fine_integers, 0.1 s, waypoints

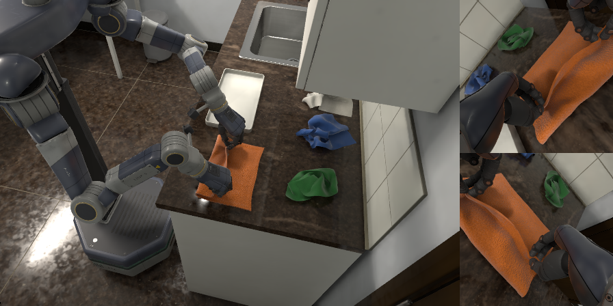R 528 -163 938, -6 -2 -100, 96 27 -6, 0, tips 16 43 122, 23 57 125, 6 56 124, -10 43 56, -22 42 51. L 525 20 939, -6 1 -100, -96 28 6, 0, tips 17 -44 122, 24 -55 125, 5 -51 124, -11 -43 56, -22 -41 51. Base. Camera 658 -655 1761, -11 61 -79, 97 23 3
52823,-16308,93775,-18783,-24691,814,0,1609,4334,12194,2293,5713,12470,580,5573,12359,-1004,4317,5567,-2199,4174,5056,52496,2006,93883,18603,-24788,-753,0,1701,-4368,12247,2414,-5500,12511,461,-5126,12378,-1057,-4289,5580,-2225,-4143,5105,0,0,0

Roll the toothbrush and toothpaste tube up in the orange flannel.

52776,-16269,93782,-18792,-24702,787,0,1609,4984,11944,2243,5163,12270,547,5178,12156,-1043,4274,5570,-2135,4111,5105,52572,1984,93805,18601,-24795,-751,0,1768,-5980,11489,2175,-4527,12066,526,-4465,12007,-983,-4319,5630,-2186,-4144,5110,33,7,1
